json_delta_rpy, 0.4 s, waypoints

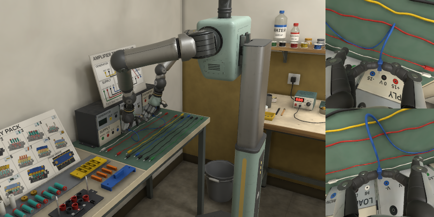R 550 -119 65, 25 8 -97, 16 98 12, 5, tips 0 -12 128, 23 84 143, 0 11 130, -23 84 143. L 567 128 64, 24 -18 -95, -9 97 -21, 5, tips 0 13 129, 23 -78 145, 0 -10 130, -23 -78 145. Base. Camera -407 1434 815, 46 -81 -36, -88 -48 -3

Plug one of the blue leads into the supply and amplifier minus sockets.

{"right": {"position": {"x": 36.0, "y": 6.0, "z": -17.7}, "rotation": {"roll": 0.5, "pitch": -0.3, "yaw": 10.5}, "grip": 0.00, "thumb": {"thumb_x": 0.0, "thumb_y": 17.6, "thumb_z": -12.1}, "index": {"index_x": 0.0, "index_y": 4.7, "index_z": -3.8}, "middle": {"middle_x": 0.0, "middle_y": -27.3, "middle_z": -22.2}, "ring": {"ring_x": 0.0, "ring_y": 4.3, "ring_z": -3.0}}, "left": {"position": {"x": 32.2, "y": -8.5, "z": -16.0}, "rotation": {"roll": -0.7, "pitch": -0.7, "yaw": -11.5}, "grip": 0.00, "thumb": {"thumb_x": 0.0, "thumb_y": -17.8, "thumb_z": -13.3}, "middle": {"middle_x": 0.0, "middle_y": 27.8, "middle_z": -21.5}, "ring": {"ring_x": 0.0, "ring_y": -0.2, "ring_z": 0.0}}}
